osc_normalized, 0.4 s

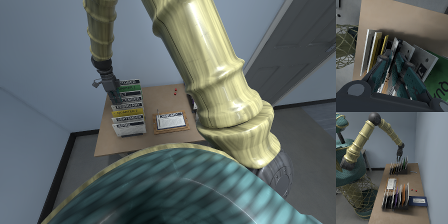R 677 -4 944, -23 9 -97, 91 -34 -25, 13. Base. Head -30 54. Camera 114 -37 1476, 51 -29 -81, -50 -87 0

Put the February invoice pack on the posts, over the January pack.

[-0.029, 0.011, -0.126, -0.006, -0.007, 0.000, 0.77, 0.000, 0.000, 0.000, 0.000, 0.000]
